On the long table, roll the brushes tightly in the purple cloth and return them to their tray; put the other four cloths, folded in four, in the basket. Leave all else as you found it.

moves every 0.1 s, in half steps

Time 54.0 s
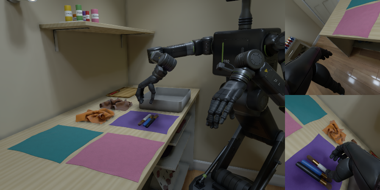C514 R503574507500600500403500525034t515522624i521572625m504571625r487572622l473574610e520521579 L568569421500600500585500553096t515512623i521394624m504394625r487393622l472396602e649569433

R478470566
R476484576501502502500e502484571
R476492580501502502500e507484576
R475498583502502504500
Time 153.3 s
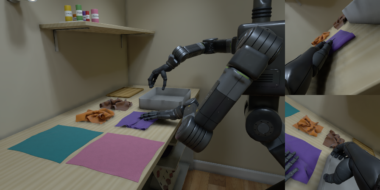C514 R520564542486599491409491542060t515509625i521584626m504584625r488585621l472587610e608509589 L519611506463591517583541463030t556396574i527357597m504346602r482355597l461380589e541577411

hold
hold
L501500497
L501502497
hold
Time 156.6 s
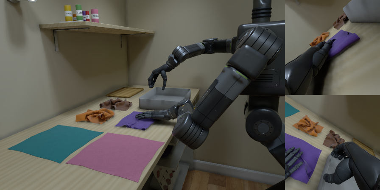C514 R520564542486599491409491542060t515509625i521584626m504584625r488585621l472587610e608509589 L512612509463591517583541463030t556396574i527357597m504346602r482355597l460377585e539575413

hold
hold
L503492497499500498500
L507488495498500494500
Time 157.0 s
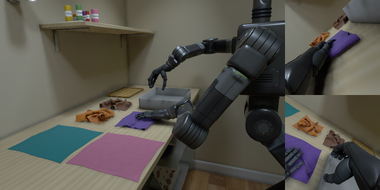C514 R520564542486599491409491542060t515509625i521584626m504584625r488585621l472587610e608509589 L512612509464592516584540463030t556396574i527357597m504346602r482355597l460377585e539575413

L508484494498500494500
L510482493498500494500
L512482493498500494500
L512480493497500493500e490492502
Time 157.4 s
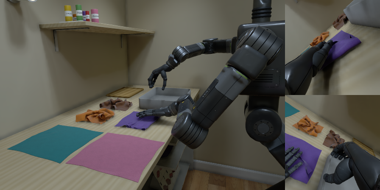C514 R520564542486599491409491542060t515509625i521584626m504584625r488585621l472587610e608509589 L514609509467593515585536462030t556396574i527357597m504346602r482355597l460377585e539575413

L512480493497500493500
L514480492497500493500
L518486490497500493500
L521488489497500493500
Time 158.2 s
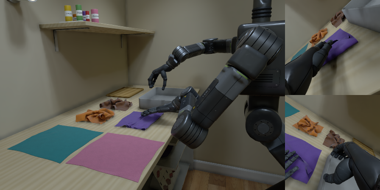C514 R520564542486599491409491542060t515509625i521584626m504584625r488585621l472587610e608509589 L522604505477597510589525461030t556396574i527357597m504346602r482355597l460377585e539575413

L522492490498500494500
L519496489498500494500
L514502492
L510510493
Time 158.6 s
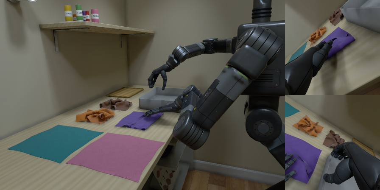C514 R520564542486599491409491542060t515509625i521584626m504584625r488585621l472587610e608509589 L526604503481598509589521460030t556396574i527357597m504346602r482355597l460377585e540576413

L507514495
L503514497
L501508497
hold
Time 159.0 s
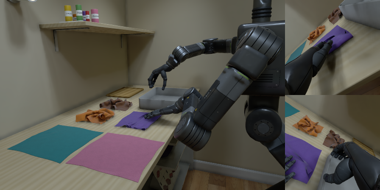C514 R520564542486599491409491542060t515509625i521584626m504584625r488585621l472587610e608509589 L527607503481598509589521460030t556396574i527357597m504346602r482355597l460377585e541576412

hold
hold
L503498497
L507498495
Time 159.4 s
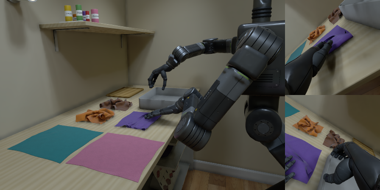C514 R520564542486599491409491542060t515509625i521584626m504584625r488585621l472587610e608509589 L527607503480598509589521460030t556396574i527357597m504346602r482355597l460377585e541576412

L512498493e497498499
L514498492
L514498492
L514498492
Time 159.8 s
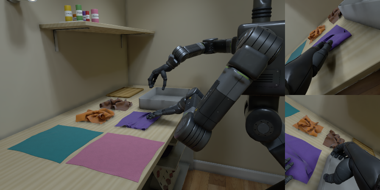C514 R520564542486599491409491542060t515509625i521584626m504584625r488585621l472587610e608509589 L530607502480598509589521460030t556396574i527357597m504346602r482355597l460377585e541577411

L514498492
L516498491
L516500491
L514500492
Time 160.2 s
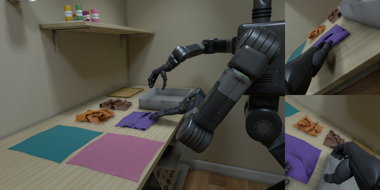C514 R520564542486599491409491542060t515509625i521584626m504584625r488585621l472587610e608509589 L533607500480598509589521460030t556396574i527357597m504346602r482355597l460377585e542577411

L510498493
L508498494
hold
L503498497
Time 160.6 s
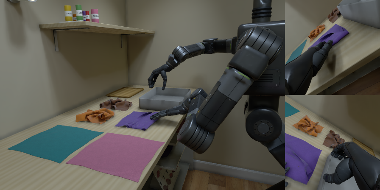C514 R520564542486599491409491542060t515509625i521584626m504584625r488585621l472587610e608509589 L534607500480598509589521460030t556396574i527357597m504346601r482355597l460377585e543578410

hold
hold
hold
hold
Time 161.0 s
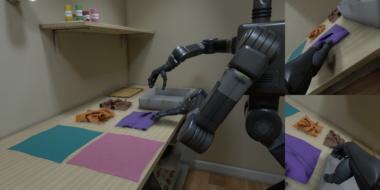C514 R520564542486599491409491542060t515509625i521584626m504584625r488585621l472587610e608509589 L534607500480598509589521460030t556396574i527357597m504346601r482355597l460377585e543578410

L500502500
L500506500
L499506498
L499506498
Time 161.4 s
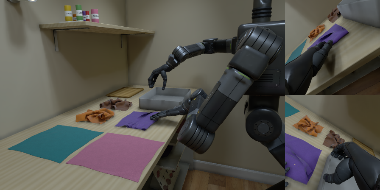C514 R520564542486599491409491542060t515509625i521584626m504584625r488585621l472587610e608509589 L534608500480598509589522460031t556396574i527357597m504345600r482355597l460377585e543578410

L499506498499500498500m501502503
Lm501503504
L501502497m501504505r500501500
Lm501505505
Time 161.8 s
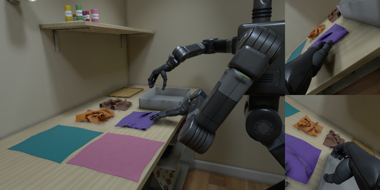C514 R520564542486599491409491542060t515509625i521584626m504584625r488585621l472587610e608509589 L534608500480598509589522460031t556396574i527357597m504344599r482355597l460377585e543578410

Lm501506506
Lm501506506
L501502497m501505506
hold
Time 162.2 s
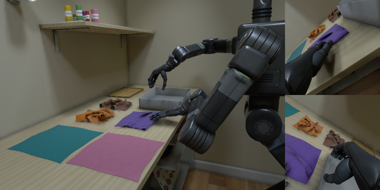C514 R520564542486599491409491542060t515509625i521584626m504584625r488585621l472587610e608509589 L534608500480597509589522460030t556396574i527357597m504345599r482355597l460377585e544578410

L503502497m501505506
L507502495m501506507
L510502493
L512504493m500507508
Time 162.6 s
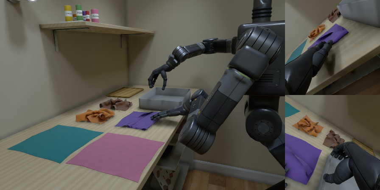C514 R520564542486599491409491542060t515509625i521584626m504584625r488585621l472587610e608509589 L535608500480597509589522460030t556396574i527357597m505345600r482355597l460377585e544578410

L514504492
L514504492
L516504491m500507508
L516504491r500499500
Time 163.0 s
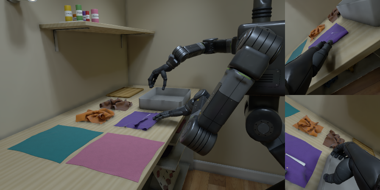C514 R520564542486599491409491542060t515509625i521584626m504584625r488585621l472587610e608509589 L538608498479597509589523460030t556396574i527356595m504347603r482355596l460377585e545579409

L516504491m500506506
L513502490r500501501e499500498
L513502490i499502502
L512504493i499502503m500504504
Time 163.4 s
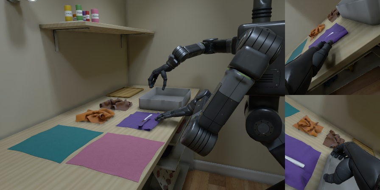C514 R520564542486599491409491542060t515509625i521584626m504584625r488585621l472587610e608509589 L540608497480597509589522460029t556396574i527356596m505349604r482355597l460377585e545579409

L510504493m500503503
Li500502503
Lm500503503r501501501
Lm500502502
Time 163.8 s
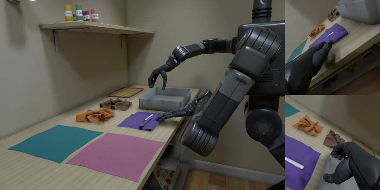C514 R520564542486599491409491542060t515509625i521584626m504584625r488585621l472587610e608509589 L541608497480597509589522460029t556396574i526356596m504348604r482355597l460377585e546580409

Li501501502r501501502
hold
Lm500501502r500501502
Li500502503
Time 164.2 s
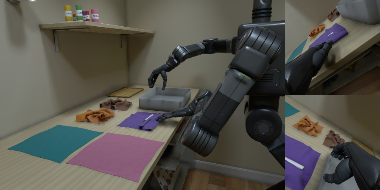C514 R520564542486599491409491542060t515509625i521584626m504584625r488585621l472587610e608509589 L541608497480598509589522460029t556396574i527356596m505348603r483355597l460377585e546580409

Lm500501501r500500501
Li500502502m500501501
Li500502501r500502502
hold
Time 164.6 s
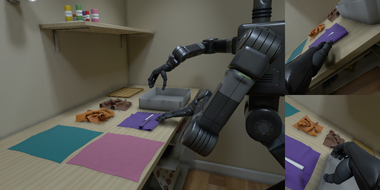C514 R520564542486599491409491542060t515509625i521584626m504584625r488585621l472587610e608509589 L541608497480598509589522460029t556396574i527356596m505348603r482355598l460377585e546580409

Li500502502m500501500r500501500
Li500503503r500502501
L499500498501500502500r500501500
L496496500502500506500m500499499r500500499
